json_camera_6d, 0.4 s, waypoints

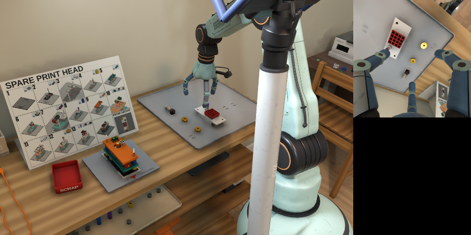R 97 -85 1326, -6 82 57, -78 32 -54, 105, tips 0 -60 147, 52 31 146, -53 31 146. Base. Camera 826, 6 -82 -57
{"arm": {"position": [0.097, -0.085, 1.326], "rotation": [0.623, 0.479, -0.618, -0.780, 0.318, -0.539], "gripper": 0.105, "thumb": [0.000, -0.060, 0.147], "index": [0.052, 0.031, 0.146], "middle": [-0.053, 0.031, 0.146]}, "base": [0.000, 0.000, 0.000]}

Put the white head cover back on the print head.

{"arm": {"position": [0.129, -0.062, 1.384], "rotation": [0.622, 0.480, -0.618, -0.781, 0.325, -0.534], "gripper": 0.106, "thumb": [0.000, -0.060, 0.147], "index": [0.053, 0.031, 0.146], "middle": [-0.053, 0.031, 0.146]}, "base": [0.000, 0.000, 0.000]}
